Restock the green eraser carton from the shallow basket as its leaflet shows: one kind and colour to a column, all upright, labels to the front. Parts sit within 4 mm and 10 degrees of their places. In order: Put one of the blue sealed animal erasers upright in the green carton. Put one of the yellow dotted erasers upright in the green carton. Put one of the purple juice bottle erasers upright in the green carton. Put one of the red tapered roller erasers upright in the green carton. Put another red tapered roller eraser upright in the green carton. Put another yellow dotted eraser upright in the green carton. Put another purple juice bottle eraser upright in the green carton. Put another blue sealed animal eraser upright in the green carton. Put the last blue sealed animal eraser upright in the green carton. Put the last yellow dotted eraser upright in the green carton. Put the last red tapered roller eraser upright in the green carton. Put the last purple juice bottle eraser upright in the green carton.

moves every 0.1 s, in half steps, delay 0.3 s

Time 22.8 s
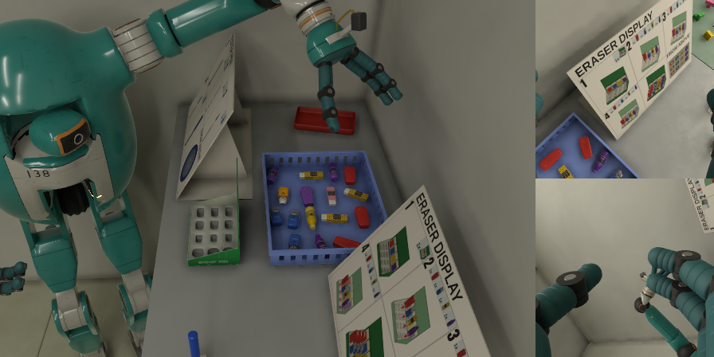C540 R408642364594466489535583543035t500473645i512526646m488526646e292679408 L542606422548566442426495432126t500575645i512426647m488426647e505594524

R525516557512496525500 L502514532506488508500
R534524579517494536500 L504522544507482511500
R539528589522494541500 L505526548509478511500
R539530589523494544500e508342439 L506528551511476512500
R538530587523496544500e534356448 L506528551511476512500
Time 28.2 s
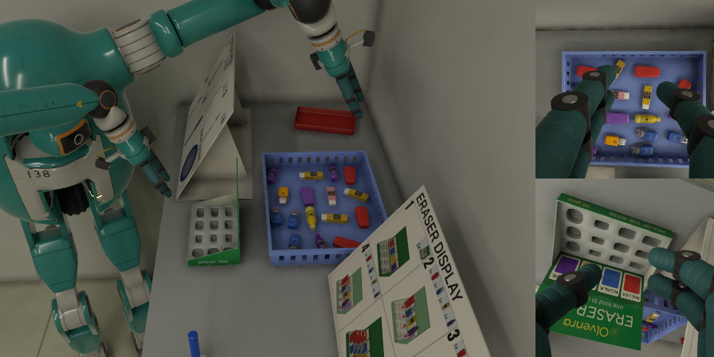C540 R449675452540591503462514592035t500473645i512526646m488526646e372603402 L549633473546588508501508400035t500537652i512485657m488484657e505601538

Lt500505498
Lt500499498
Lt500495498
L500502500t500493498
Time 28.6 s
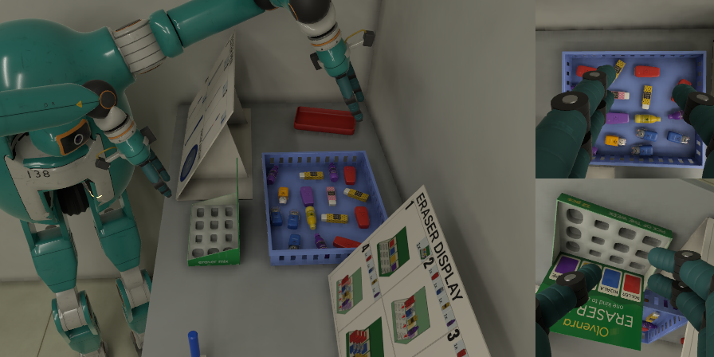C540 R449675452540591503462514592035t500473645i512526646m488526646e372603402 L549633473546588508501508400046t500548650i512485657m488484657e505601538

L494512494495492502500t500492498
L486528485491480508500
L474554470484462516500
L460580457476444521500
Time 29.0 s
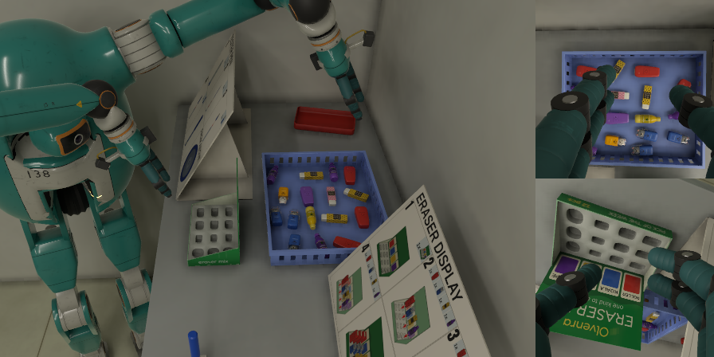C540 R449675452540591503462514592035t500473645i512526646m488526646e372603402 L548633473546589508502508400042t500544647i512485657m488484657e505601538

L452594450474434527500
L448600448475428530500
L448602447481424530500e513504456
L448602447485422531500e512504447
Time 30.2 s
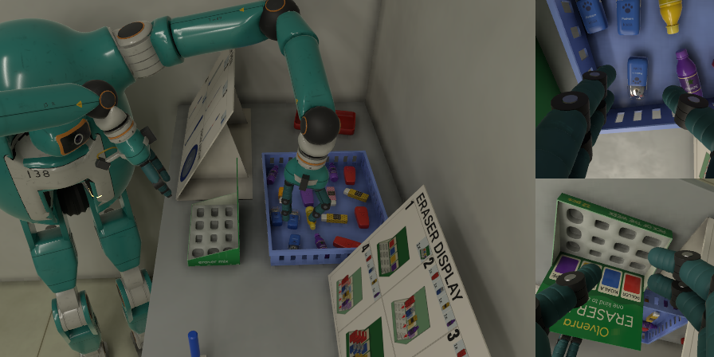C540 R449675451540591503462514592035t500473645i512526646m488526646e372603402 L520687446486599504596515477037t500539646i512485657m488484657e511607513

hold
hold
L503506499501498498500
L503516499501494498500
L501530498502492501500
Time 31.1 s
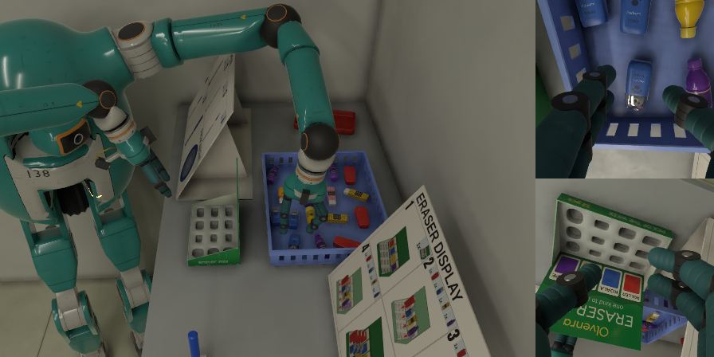C540 R449675452540591503462514592035t500473645i512526646m488526646e372603402 L519696444483598503598517487037t500539646i512485657m488484657e511611510

L500524500
L500516500
L500510500
hold
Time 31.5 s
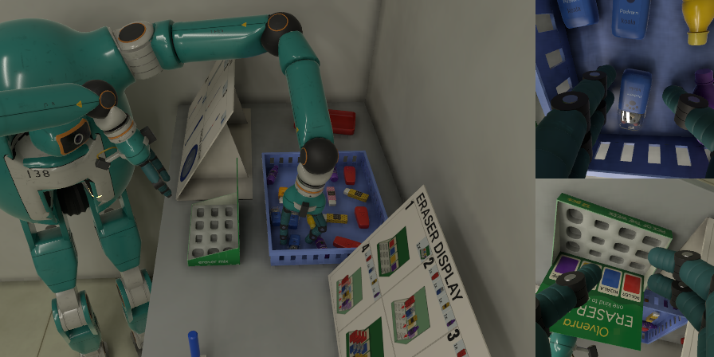C540 R449675452540591503462514592035t500473645i512526646m488526646e372603402 L519704444483598503598518489037t500539646i512485657m488484657e512614507

Lt500501500
hold
hold
L498504499
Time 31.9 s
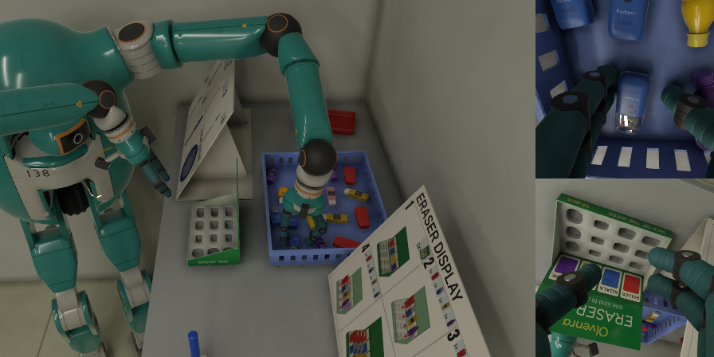C540 R449675452540591503462514592035t500473645i512526646m488526646e372603402 L519705444484599503598516489036t500538645i512485657m488484657e512615507

L498502499t500501500
Lt500500499
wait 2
L500500500t500496502
Lt500496501
Lt500494501
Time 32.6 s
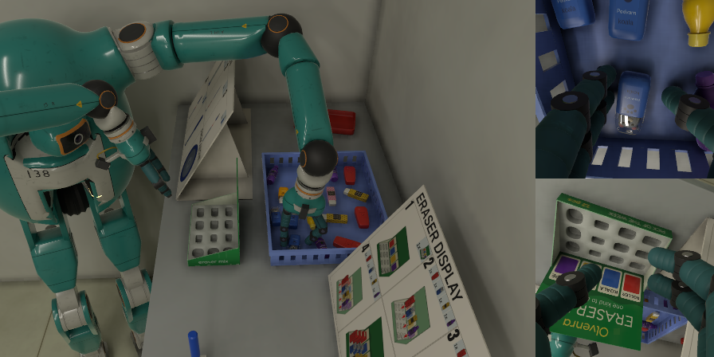C540 R449675452540591503462514592035t500473645i512526646m488526646e372603402 L519705444483598503598517489036t500538644i512485657m488484657e512615507

Lt500493500
Lt500493500
Lt500493500
Lt500493499
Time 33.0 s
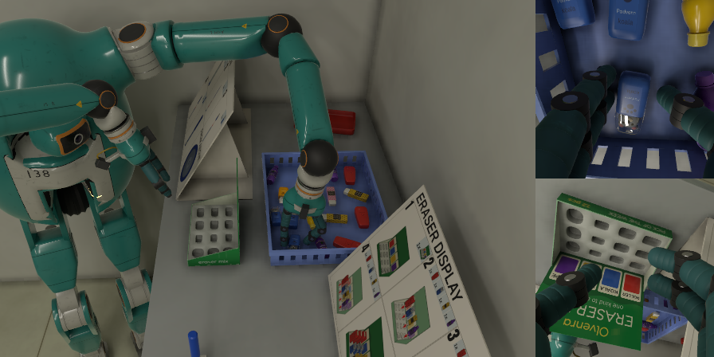C540 R449675452540591503462514592035t500473645i512526646m488526646e372603402 L519705444483598503598517489031t500533645i512485657m488484657e512615507

Lt500492499
Lt500491498
Lt500491498
Li500502500m500501500
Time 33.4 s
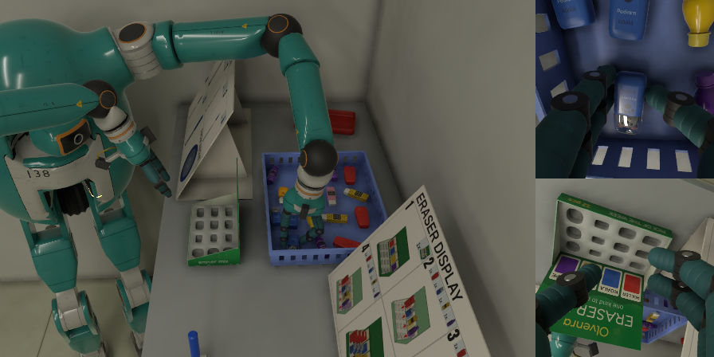C540 R449675451540591503462514592035t500473645i512526646m488526646e372603402 L519705444483598503598518489022t500524645i512485657m488484657e512615507

Lt500495499i500504499m500504500
L500498500t500497499i500506499
L500488500m500506499
L500472500e496480505
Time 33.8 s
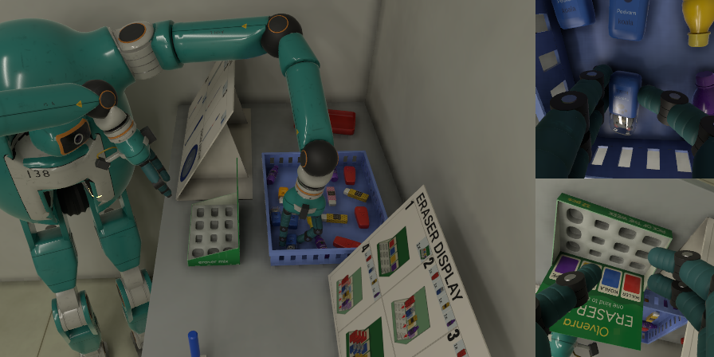C540 R449675451540591503462514592035t500473645i512526646m488526646e372603402 L519705444483598503598518489020t500518644i512481657m488481657e512615507

L502448501
L504432499
L504442499
L503462499
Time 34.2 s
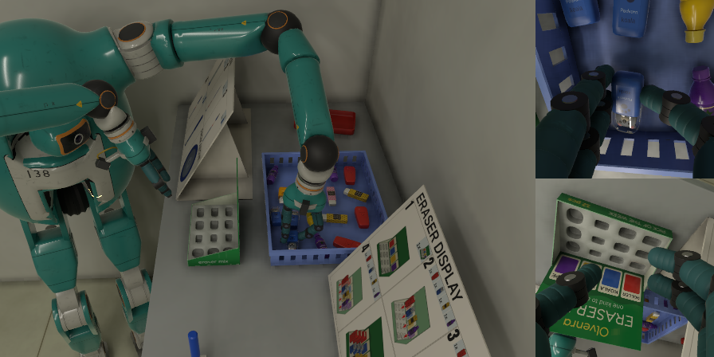C540 R449675451540591503462514592035t500473645i512526646m488526646e372603402 L519701444483598503598517489019t500520645i512484657m488484657e511613507

L500482500
L500494500
hold
hold
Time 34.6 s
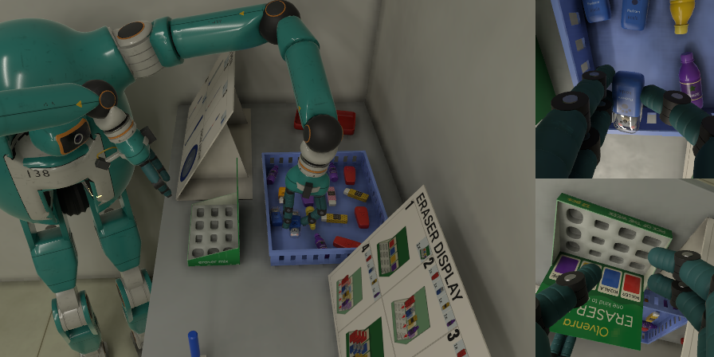C540 R449675452540591503462514592035t500473645i512526646m488526646e372603402 L520690444483598503598517489019t500521645i512484657m488484657e511609510

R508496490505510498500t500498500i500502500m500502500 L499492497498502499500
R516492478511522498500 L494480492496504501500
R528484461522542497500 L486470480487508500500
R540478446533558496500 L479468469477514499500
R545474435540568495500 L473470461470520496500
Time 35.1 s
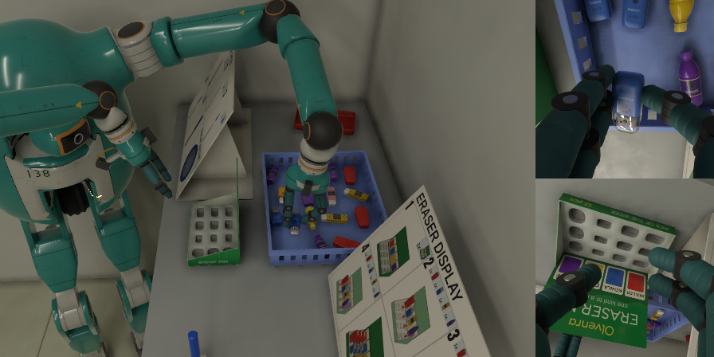C540 R450674450541591503467512594037t500472645i512527646m488527646e372603401 L520689444483599502598517488019t500521645i512484657m488484657e511608510

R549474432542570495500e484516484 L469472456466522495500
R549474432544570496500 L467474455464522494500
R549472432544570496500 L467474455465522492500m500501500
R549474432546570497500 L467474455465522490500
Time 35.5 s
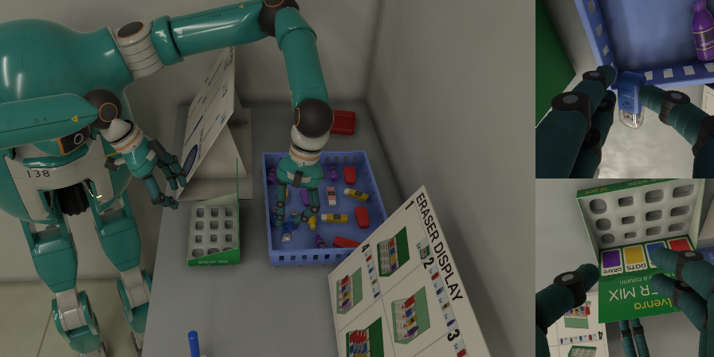C540 R459669438546588507511487599039t500471645i512528647m488528647e368607398 L515682436484598487596512474014t500518644i512486656m488488656e510606514

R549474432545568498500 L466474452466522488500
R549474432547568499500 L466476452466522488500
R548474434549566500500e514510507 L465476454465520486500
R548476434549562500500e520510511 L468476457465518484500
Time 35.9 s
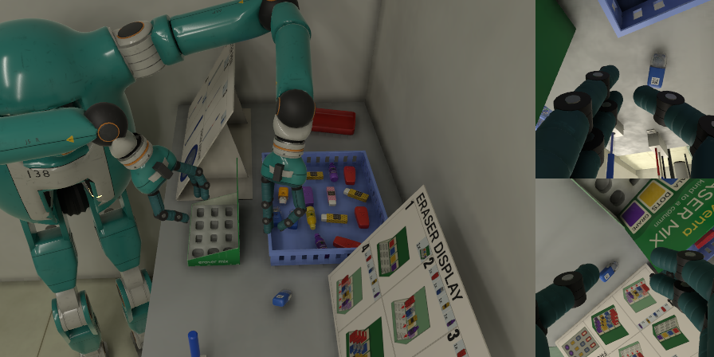C540 R469663423553584510556457570039t500471645i512528647m488528647e367611396 L507676426486592464590497457009t500515643i512487656m488491656e510606519

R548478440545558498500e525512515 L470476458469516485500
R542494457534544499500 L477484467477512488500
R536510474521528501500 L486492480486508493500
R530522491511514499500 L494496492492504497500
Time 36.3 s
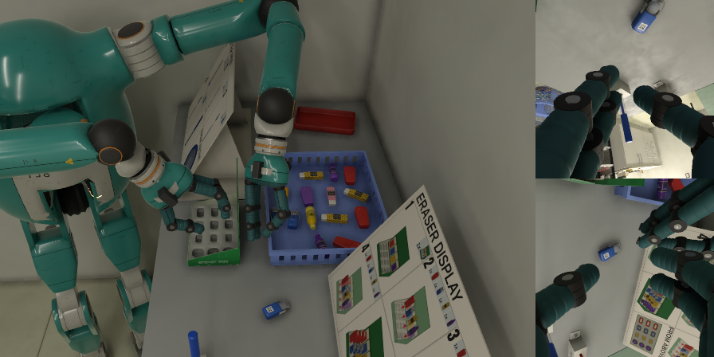C540 R480658408558580514578440517039t500471645i512528647m488528647e371614397 L500670415489582444581475447009t500515643i512487656m488491656e510606521

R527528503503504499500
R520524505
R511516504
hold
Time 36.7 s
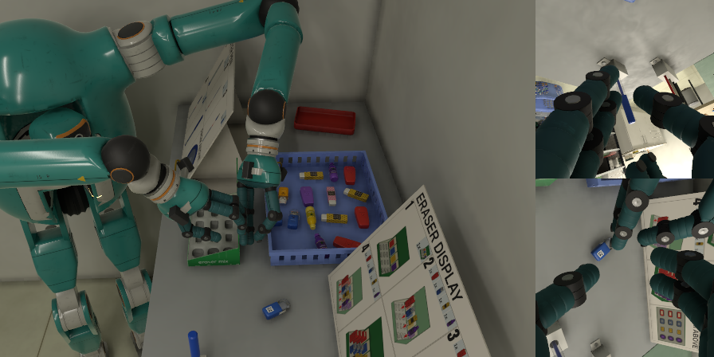C540 R487660404561578514579440493039t500471645i512528647m488528647e377618402 L497668411489576436577466446009t500515643i512487656m488490656e510606521

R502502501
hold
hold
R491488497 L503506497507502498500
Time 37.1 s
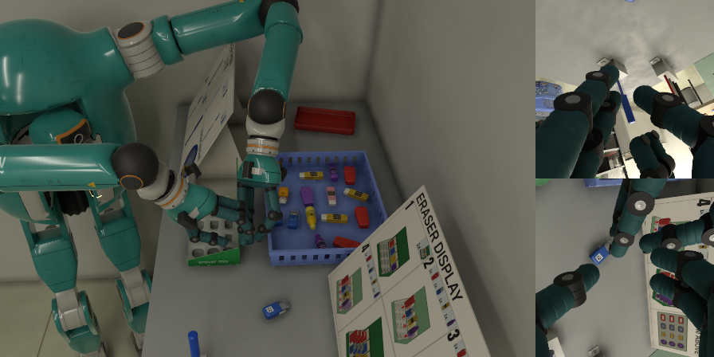C540 R489663404561578514579439494039t500471645i512528647m488528647e380621404 L497668411489576436577466446009t500515643i512487656m488490656e510606521

R479474495498498499500 L505512491516506495500
R464464494491494495500 L509518480528510493500e500492439
R455464495483486488500 L512526472537514489500
R460482499468474476500 L513530468544516490500
R466508505453464469500e434498458 L514536471547518491500
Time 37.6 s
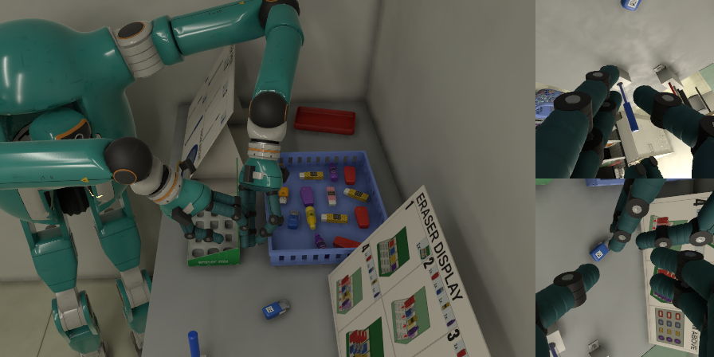C540 R486660404561578513579439496039t500471645i512528647m488528647e378619402 L498670410489582443575469441009t500515643i512487656m488490656e510606518

R473522512441460467500 L517536470547520491500
R475526512436460465500 L517534470547520491500
R474528514435464467500 L514536471547518493500
R474528514434468471500 L514536471544518494500
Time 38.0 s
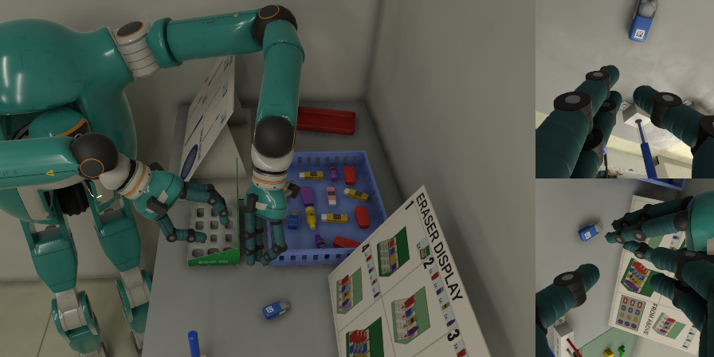C540 R478657404573569506564430530039t500471645i512528647m488528647e364616393 L501678405490596474564486425009t500515643i512487656m488490656e508606496

R476526515431472472500 L515538475537516496500
R478526514429474474500 L510540482528512497500
R479524512424478474500 L507536492518506498500
R479524512422484474500 L504526495507502498500
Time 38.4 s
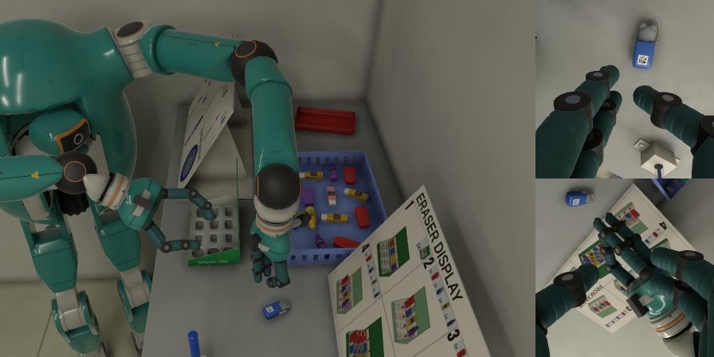C540 R473663407586551496536446576039t500471645i512528647m488528647e354620388 L504686399494599509552511415009t500515643i512487656m488490656e498613469

R478526514420488475500 L503516499
R478528514419492479500
R478526514420496481500
R479526512424500482500e496550511
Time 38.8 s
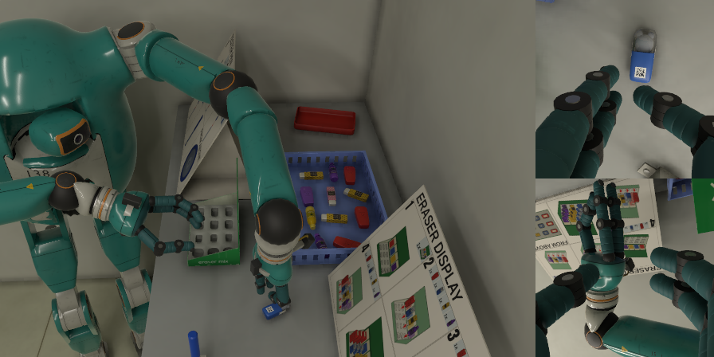C540 R469668409594530486517493598039t500471645i512528647m488528647e348636386 L506692397495598521549520415009t500515643i512487656m488490656e488622456

R484520509439502486500
R489512507461502491500
R495506502480502495500
hold
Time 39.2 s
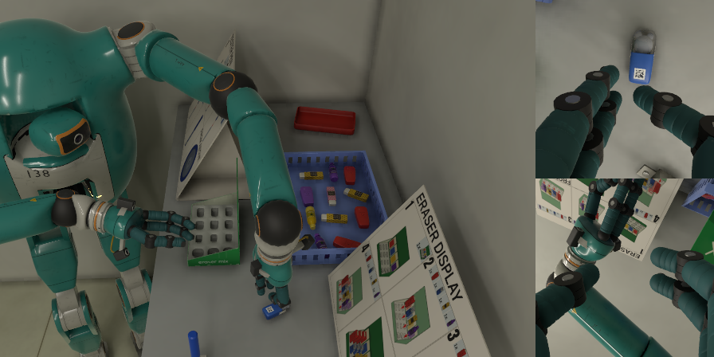C540 R464674412597508477517547587039t500471645i512528647m488528647e345650388 L506693397496598520549520415009t500515643i512487656m488490656e488622456

hold
R500502500500500500500 Lt500503501
Lt500509502
R500500500
Lt500508501
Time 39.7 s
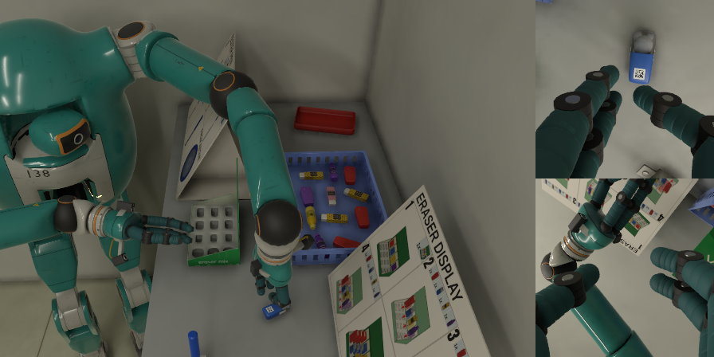C540 R463674412597502476519557580039t500471645i512528647m488528647e345653389 L506693397496598520549520415009t500515643i512487656m488490656e488622456

Lt500508501
Lt500507500
hold
Lt500504499
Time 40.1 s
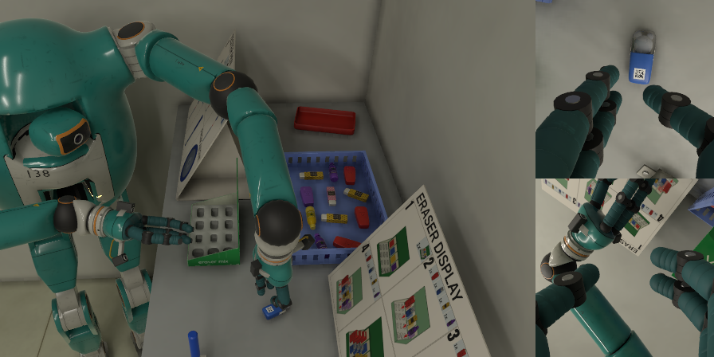C540 R463675412597502476519557580039t500471645i512528647m488528647e345653389 L506693397496598520549520415018t500524645i512487656m488490656e488622456

Lt500504499
Lt500502499
hold
Lt500499499
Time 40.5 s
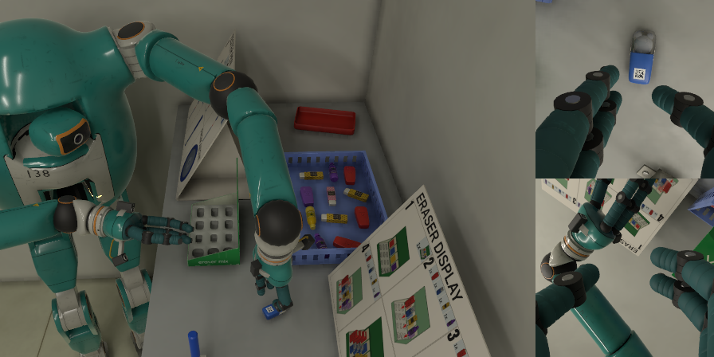C540 R463675412597502476519557580039t500471645i512528647m488528647e345653389 L506693397496598520549520415025t500531645i512487656m488490656e488622456

Lt500499499
L498504499503506499500t500499499
L497510501504512499500
L497524501507516498500
L497534501507516498500
L497542503505510498500t500501501
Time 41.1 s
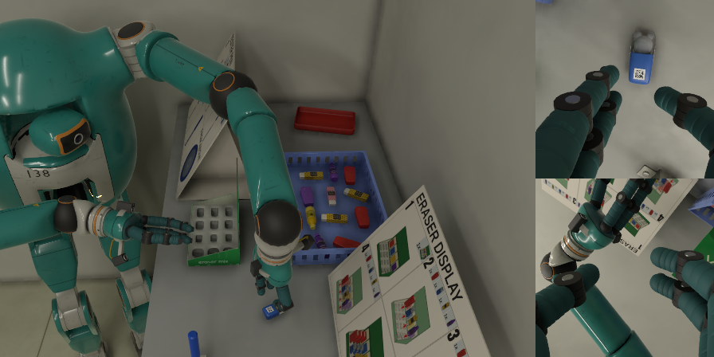C540 R463675412597502476519557580039t500471645i512528647m488528647e345653389 L506693397496598521548520414025t500532643i512487656m488490656e488623456

L499542502503504499500
L499538502500502500500
L500530500
L500520500
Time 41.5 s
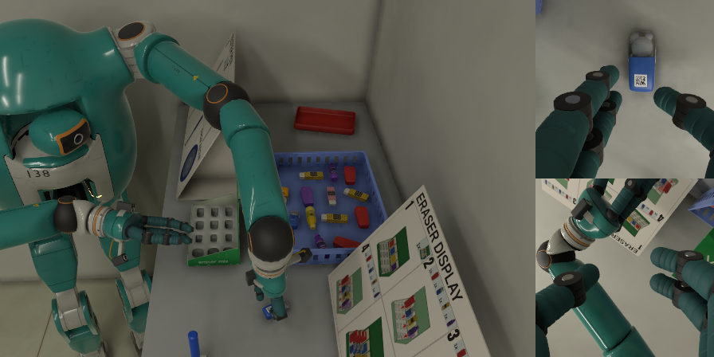C540 R463675412597502476519557580039t500471645i512528647m488528647e345653389 L505700398500597525539524411025t500532643i512487656m488490656e485627453

L500514500
hold
Lt500499499
Lt500500499
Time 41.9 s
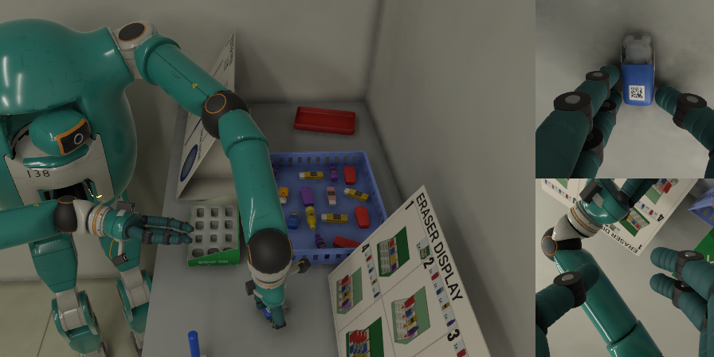C540 R463675412597502476519557580039t500471645i512528647m488528647e345653389 L505706398500597525538524411026t500532644i512487656m488490656e484631452

hold
Lm500499500
L499504502t500501501
L500502500
hold
Lt500501501
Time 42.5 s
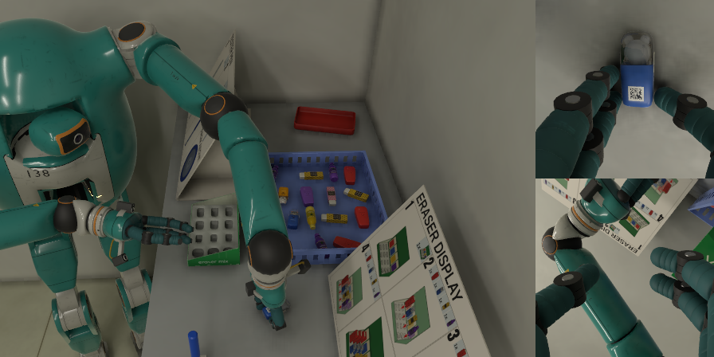C540 R463675412597502476519557580039t500471645i512528647m488528647e345653389 L505706398500597525538524411025t500532642i512487656m488491656e484632452

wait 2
Lt500495501
Lt500496501
L499502502t500497501
Lt500500501
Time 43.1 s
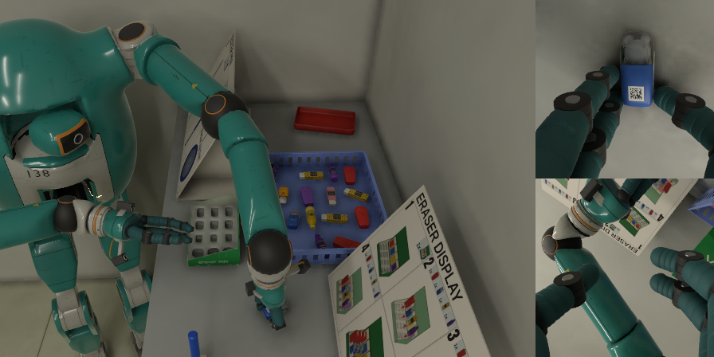C540 R463675412597502476519557580039t500471645i512528647m488528647e345653389 L505706398500597525538523411024t500531643i512487656m488492656e484631452

hold
hold
hold
hold
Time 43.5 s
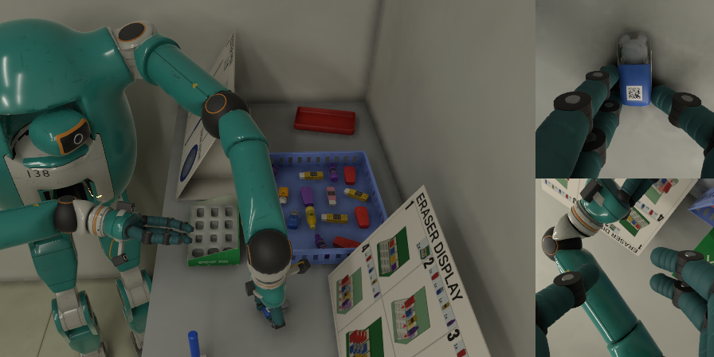C540 R463675412597502476519557580039t500471645i512528647m488528647e345653389 L505706398500597525538523411022t500529644i512487656m488492656e484631453

hold
L500490500
L500472500m501497501
L501446496m501498500
L501430496t500497500m500498500
L501440498
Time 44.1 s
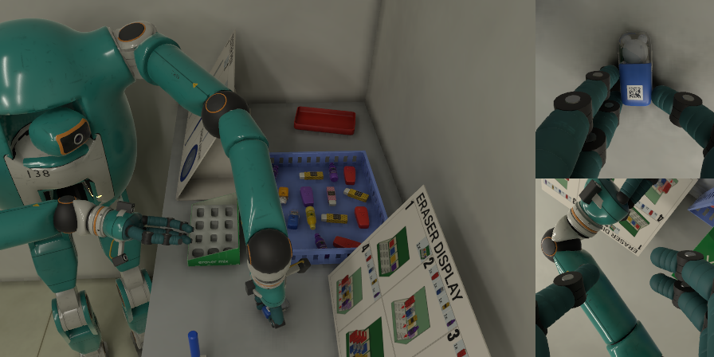C540 R463675412597502476519557580039t500471645i512528647m488528647e345653389 L505705398500597525538523411023t500530645i512487656m488492656e485631453

L501460498500500500500
L500482500
hold
hold
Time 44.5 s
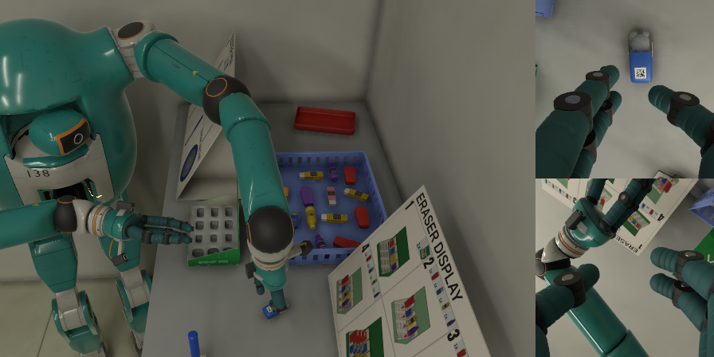C540 R463674412597502476519557580039t500471645i512528647m488528647e345653389 L505692397500597525538523411021t500527645i512487656m488490656e485624454

hold
Lt500504499
hold
Lt500504499
Lt500503499
hold
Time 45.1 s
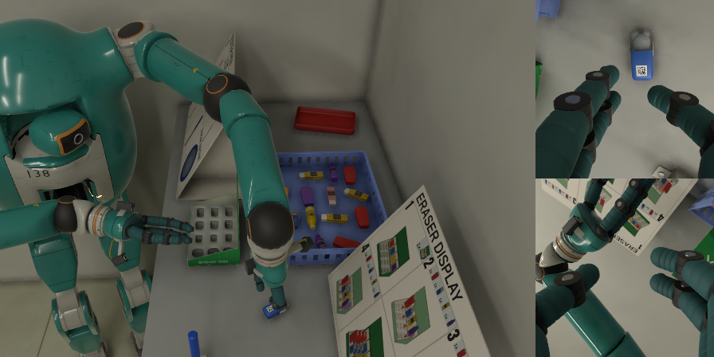C540 R463675412597502476519557580039t500471645i512528647m488528647e345653389 L505691397500597525538523411022t500527645i512487656m488490656e486622454

Lt500500499
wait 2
Lt500501500
hold
Lt500501501
hold
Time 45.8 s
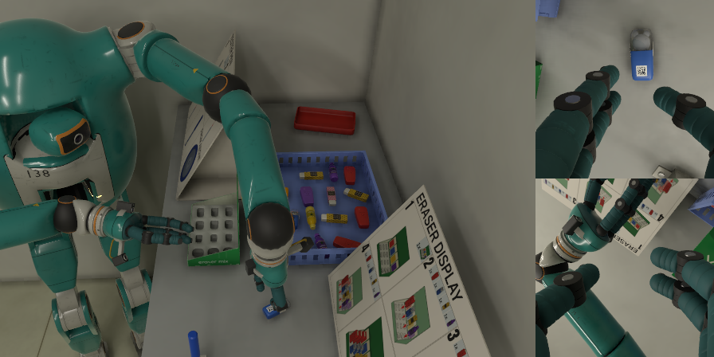C540 R463675412597502476519557580039t500471645i512528647m488528647e345653389 L505691397500597525538523411026t500532643i512487656m488490656e485622454

L500500500500502500500
L501498498499510502500t500501500
L503494499496522505500
L502494501493544508500
L502496501492566512500t500499500
L500498500491580514500t500499500
L503500499491586514500
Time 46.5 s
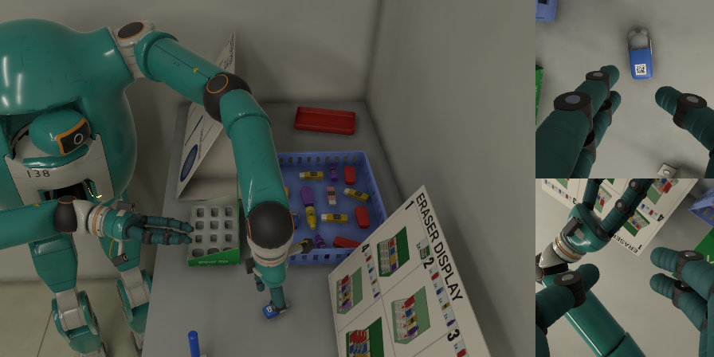C540 R463675412597502476519557580039t500471645i512528647m488528647e345653389 L505690397500597524530523407027t500533644i512487656m488490656e486622454

L503500499489588513500e523486527
L503502499490588511500
L502500501491590508500
L502500501492590506500
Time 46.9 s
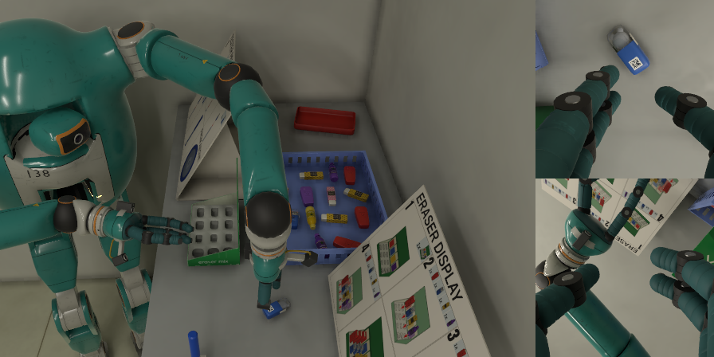C540 R463675412597502476519557580039t500471645i512528647m488528647e345653389 L506690397503599517474517405027t500532644i512487656m488490656e491619460

L503500499492590504500
L503502499493590502500
L503500499494590500500
L504500501494590500500
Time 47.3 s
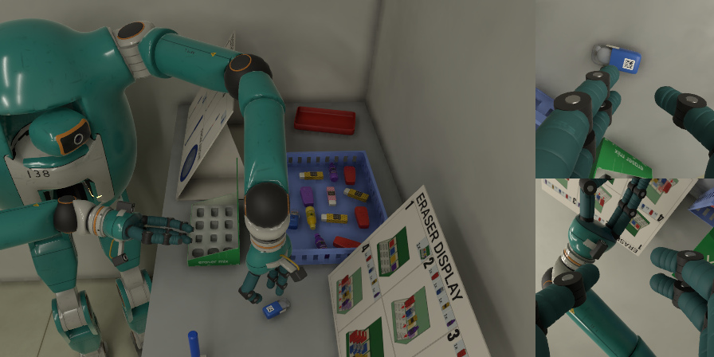C540 R463675412597502476519557580039t500471645i512528647m488528647e345653389 L506690397505600508419508441026t500532644i512487656m488490656e496617465

L504502501492590497500
L502502501494590494500
L501500498494590492500e512494521
L503502499495588490500
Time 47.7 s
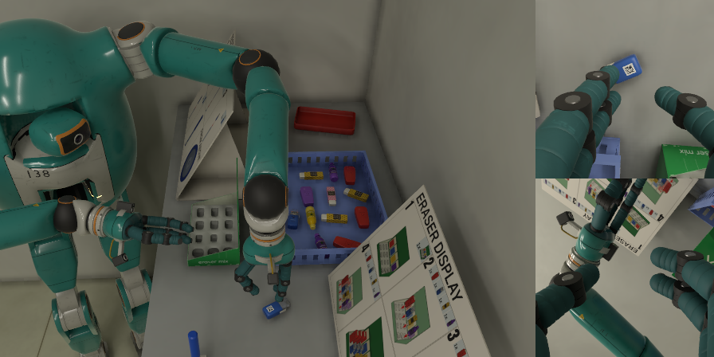C540 R463675412597502476519557580039t500471645i512528647m488528647e345653389 L507690396506600499400506505026t500532644i512487656m488490656e499618470

L503508499497576490500
L502514501497562490500
L502518501498538495500
L500516500499518497500
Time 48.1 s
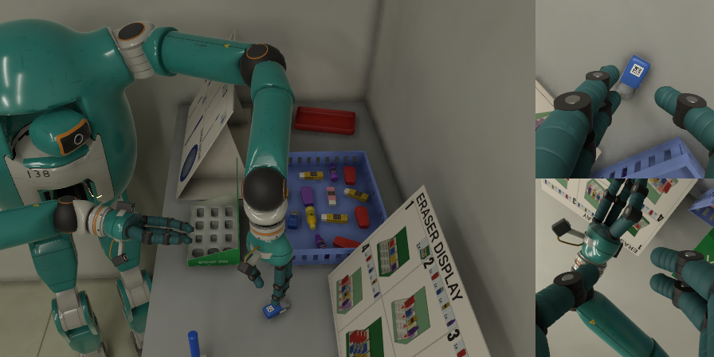C540 R463675412597502476519557580039t500471645i512528647m488528647e345653389 L507690396508599490420512559026t500532644i512487656m488490656e502617475

L500510500
hold
hold
hold
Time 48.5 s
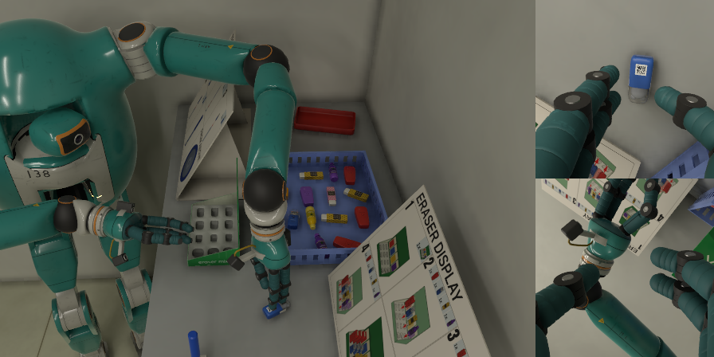C540 R463675412597502476519557580039t500471645i512528647m488528647e345653389 L508693396509598485449517584026t500532644i512487656m488490656e504619477

L500506500500502500500
L502516501500506500500
L502530501501508498500
L503540499501506498500
L501540498500504500500
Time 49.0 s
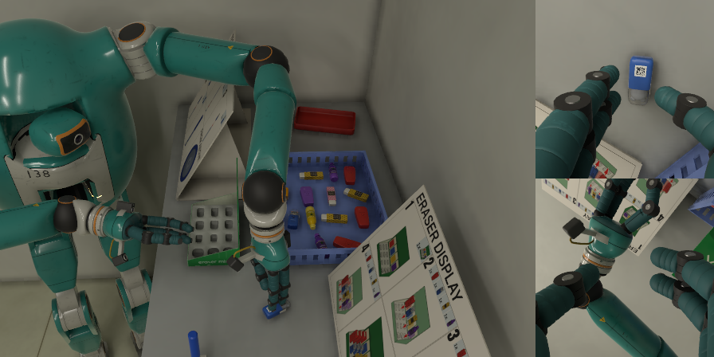C540 R463675412597502476519557580039t500471645i512528647m488528647e345653389 L508694396509598485451517585026t500532644i512487656m488490656e504619477

L500536500
L502526501
L502520501
L500512500
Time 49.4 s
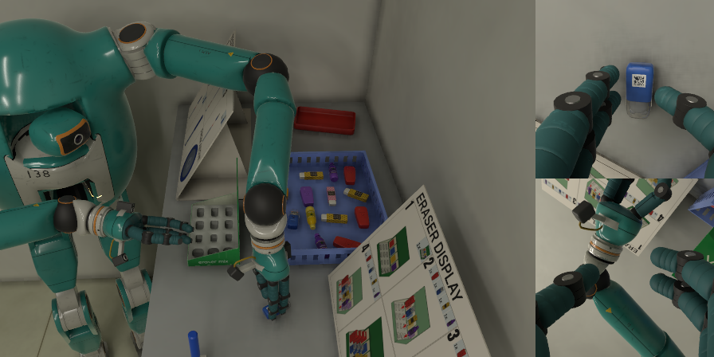C540 R463675412597502476519557580039t500471645i512528647m488528647e345653389 L508702396508598485455517588026t500532644i512487656m488490656e504624476

L498508499
hold
hold
hold
